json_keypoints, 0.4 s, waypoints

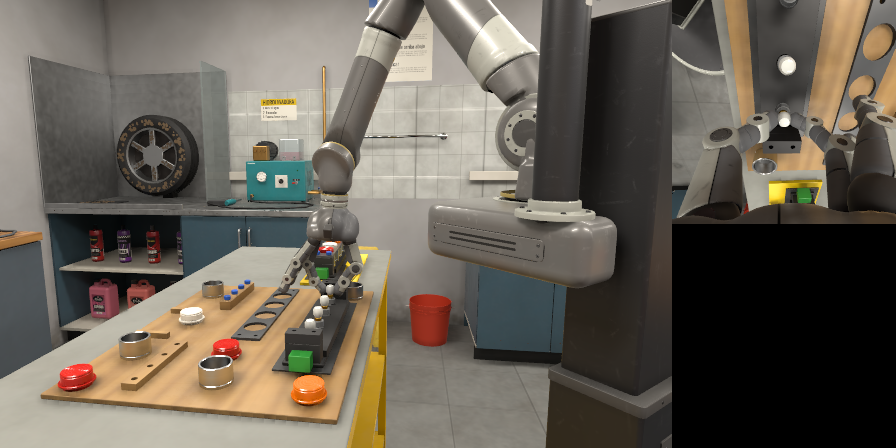R 455 157 79, 4 4 -100, 67 74 6, 13, tips 0 -19 175, 30 98 176, 0 17 177, -30 99 175. Base. Camera -387 689 369, 83 -54 -15, -55 -84 -1
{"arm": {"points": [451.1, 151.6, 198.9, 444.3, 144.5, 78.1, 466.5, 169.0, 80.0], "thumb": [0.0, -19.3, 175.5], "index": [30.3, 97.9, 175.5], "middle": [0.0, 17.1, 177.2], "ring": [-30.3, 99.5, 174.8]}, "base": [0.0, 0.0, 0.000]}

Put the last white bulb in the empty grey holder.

{"arm": {"points": [451.3, 151.5, 199.8, 443.2, 143.1, 79.0, 467.9, 170.2, 81.1], "thumb": [0.0, -21.7, 175.8], "index": [30.3, 97.8, 175.6], "middle": [0.0, 19.6, 177.6], "ring": [-30.3, 99.2, 175.0]}}
